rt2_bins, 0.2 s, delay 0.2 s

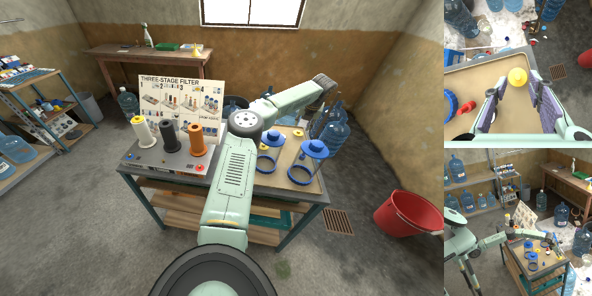R 825 -483 87, 34 -22 -91, -54 -84 0, 42. Camera 237 -10 557, 70 -9 -70, -12 -99 0

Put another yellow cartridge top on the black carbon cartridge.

0 132 126 115 128 128 128 166
